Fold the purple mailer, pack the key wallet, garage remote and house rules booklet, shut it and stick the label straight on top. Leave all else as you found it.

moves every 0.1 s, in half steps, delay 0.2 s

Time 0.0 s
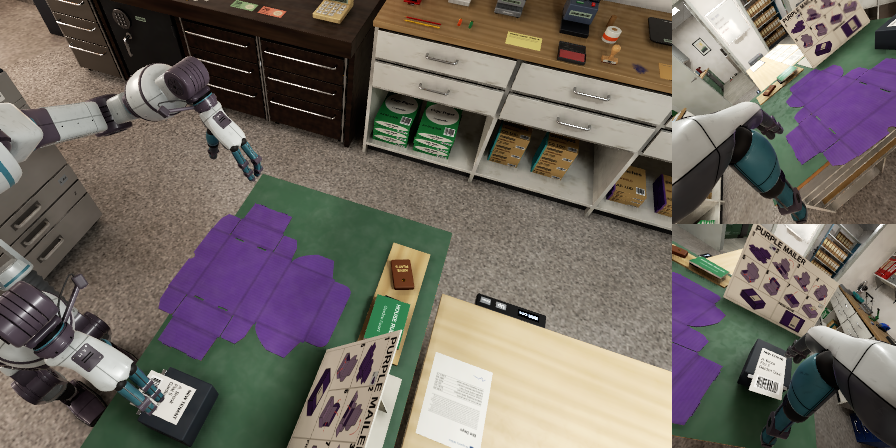C554 R399723312500600500585500447119t521486652i530630654m506630655e317761344 L432719461501600500415501552119t521514652i530370654m506370654e325726516

hold
R500494500 L500494500
R500480500e501480511 L500482500e501488498
R501462498498500499500e499460520 L501464498498500499500e501474498
R501446498e499446517 L501450498e504462498
R500440500498500499500e504442508 L500442500e507456501
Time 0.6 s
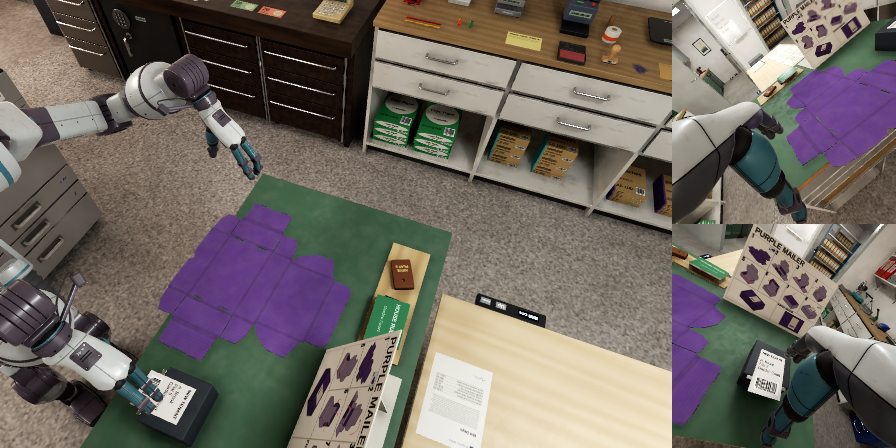C554 R399720312500600500585500447119t521486652i530630654m506630655e318760345 L432716461501600499415501552119t521513652i530370654m506370654e325725516

R500440500e502442504 L500442500500500497500e507456501
R500450500e495448503 L500450500e503460500
R500456500e489450504 L500458500e501462498
R500454500e488448505 L500454500e504460498
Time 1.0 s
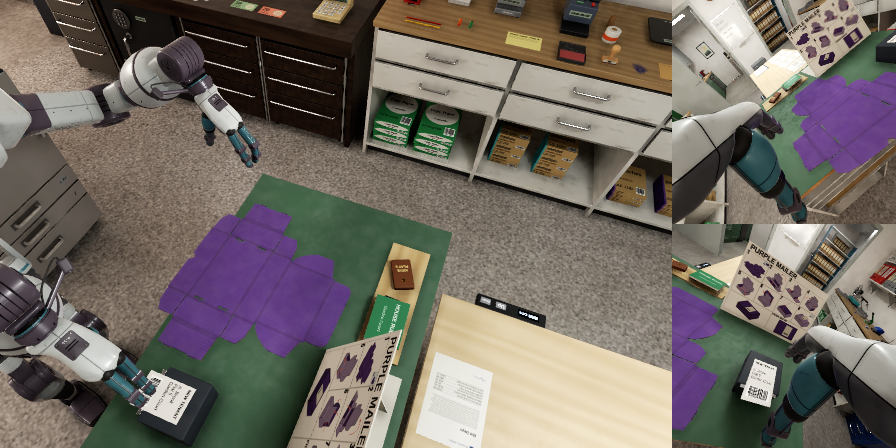C554 R400709312501600499585499447119t521486652i530630654m506630655e318748347 L433706461502600499415502552119t521514652i530370654m506370654e327716516

R500454500e486448507 L500454500e503460500
R499456502e485448508 L500456500e503460500
R499462502e482450509 L499462502e502462501
R499472502e477454509 L499468502502500501500e500464500
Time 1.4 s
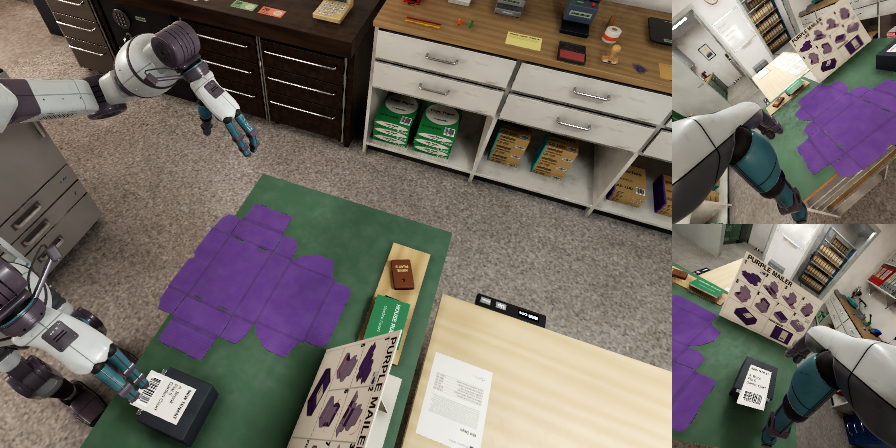C554 R400698312501600499585499447119t521486652i530630654m506630655e316737348 L433695461503600499415503552119t521514652i530370654m506370654e327708516

R500486500502500501500e468460510 L497482500e496468499
R500504500e475478508 L500498500502500504500e496482499
R500510500502500501500 L500506500e497496500
hold
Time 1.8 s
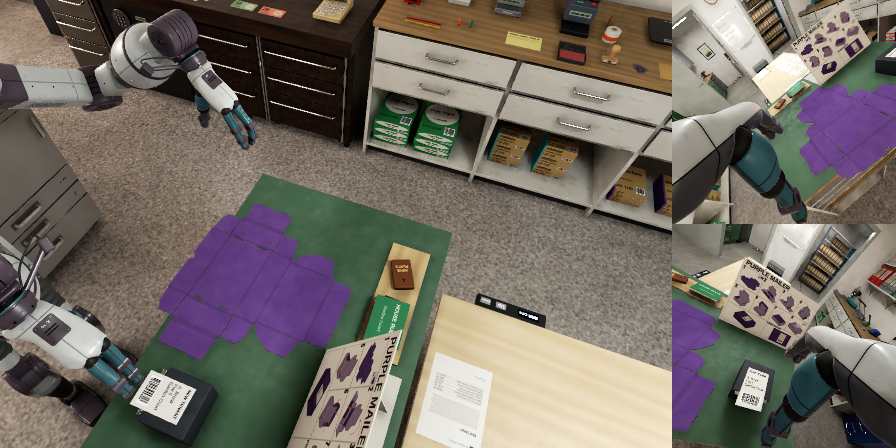C554 R400692312501600500585499447119t521486652i530630654m506630655e312727350 L432689461502600499415502552119t521514652i530370654m506370654e327700516

hold
R500494500
hold
B500501500
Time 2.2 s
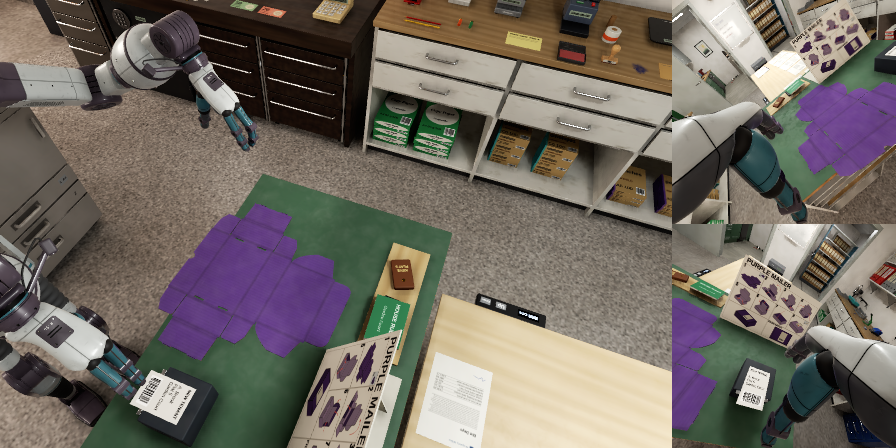C554 R400694312500600500585500447119t521486652i530630654m506630655e310726351 L433691461500600500415500552119t521514652i530370654m506370654e327700516

B500503501
B500506501
B500509502
B500512502
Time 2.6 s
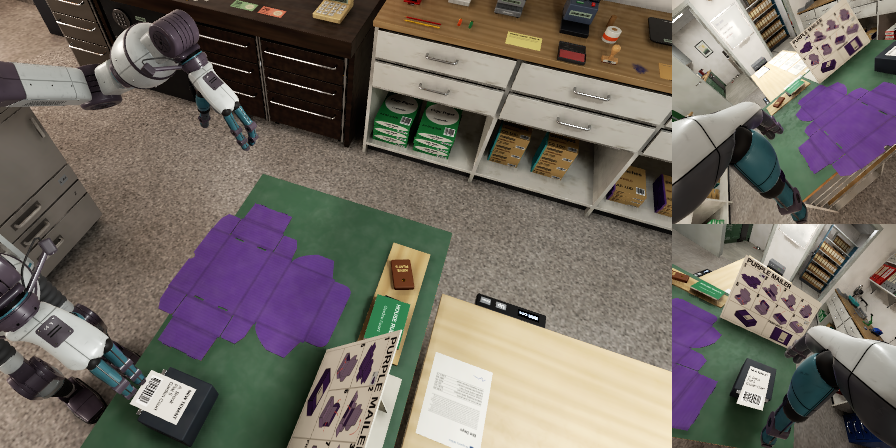C554 R400694313500600500585500448119t521486652i530630654m506630655e310726351 L432690462500600500415500552119t521514652i530370654m506370654e327700516

B499514503
B499517503
B500519504
B500521504
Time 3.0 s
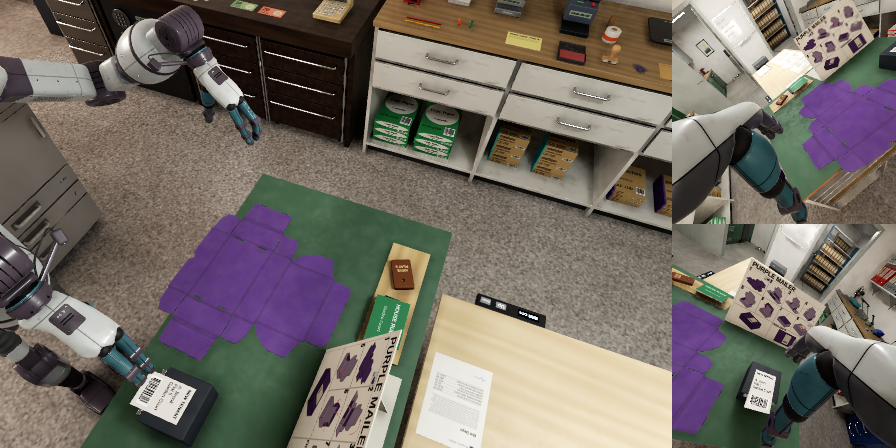C554 R403694318500600500585500448119t521486652i530630654m506630655e313726355 L435690467500600500414500551119t521514652i530370654m506370654e329700521

B499524505
B499526505
B499528506
B499530506
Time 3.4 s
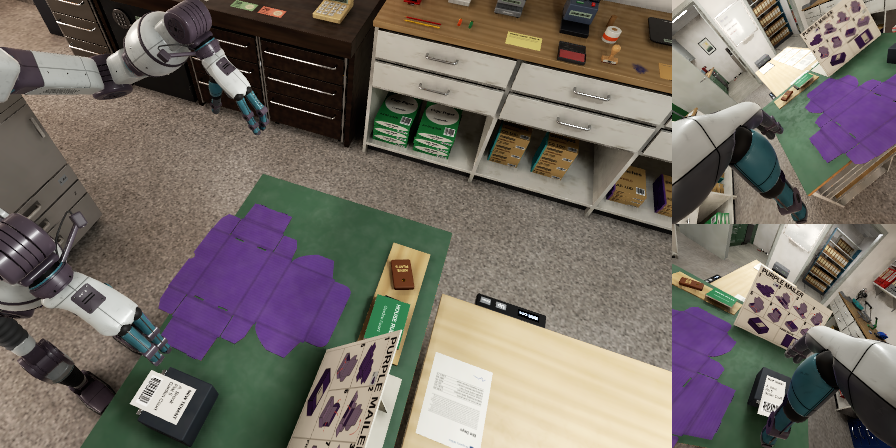C554 R408694328500600500586500449119t521486652i530630654m506630655e318726363 L438690477500600500414500550119t521514652i530370654m506370654e331700529

B499532506
B500533506
B499535507
B499537508
